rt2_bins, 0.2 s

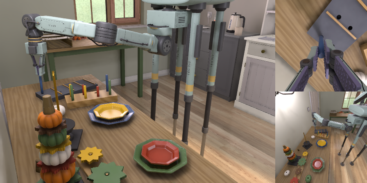R 786 -291 144, 3 0 -100, -70 72 -2, 10. Base. Camera 1159 877 499, -61 -69 -38, -75 66 0

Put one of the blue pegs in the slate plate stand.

0 128 128 120 128 128 128 254 128 128 128
